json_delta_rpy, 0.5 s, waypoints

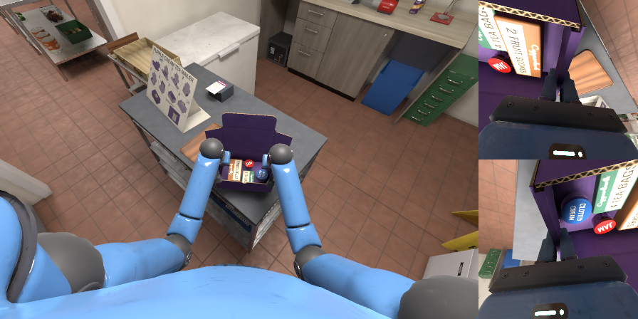R 555 -86 108, 37 0 -93, 0 100 0, 13. L 554 133 109, 37 0 -93, 0 100 0, 13. Base. Camera 99 7 837, 55 6 -83, 10 -99 0

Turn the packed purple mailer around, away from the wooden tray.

{"right": {"position": {"x": 1.0, "y": 0.4, "z": -0.7}, "rotation": {"roll": -0.1, "pitch": -0.2, "yaw": -0.7}, "grip": 0.00}, "left": {"position": {"x": 0.5, "y": 0.0, "z": 0.0}, "rotation": {"roll": 0.1, "pitch": 0.5, "yaw": -0.7}, "grip": 0.00}, "base": {"forward": 1.5, "left": -134.1, "turn_left": 13.4}}
